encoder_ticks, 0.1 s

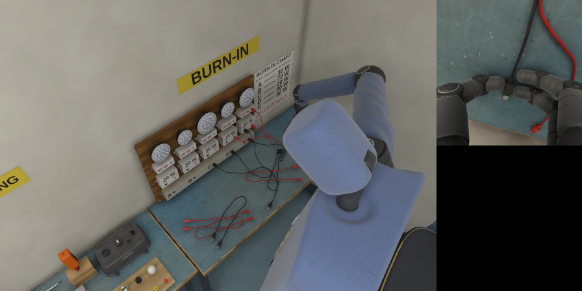R joints 59 74 -98 66 -52 -5 79, 542 -934 4, -3 -20 -98, 99 10 -6, 15, tips 0 -19 159, 15 20 158, -15 17 160. Torso joints 920. Base. Camera 8 395 1424, 47 -50 -73, -78 -61 -8
2716,2893,927,2799,1459,1992,2942,15,0,-19,159,15,20,158,-15,17,160,920,0,0,2048

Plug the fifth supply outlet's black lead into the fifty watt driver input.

2711,2884,924,2789,1460,1988,2941,9,0,-16,159,15,19,160,-15,12,160,920,0,0,2048
